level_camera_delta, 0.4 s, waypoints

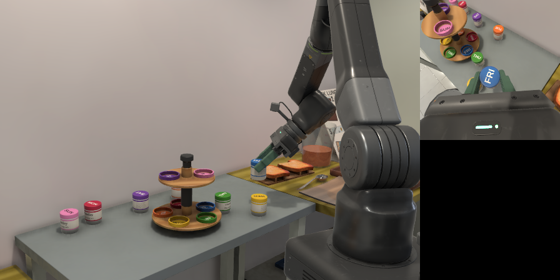R 140 392 1282, -70 71 1, 1 0 100, 41. Camera 1309, 0 24 97, 100 -1 0

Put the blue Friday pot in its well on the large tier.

R428506464500465500497
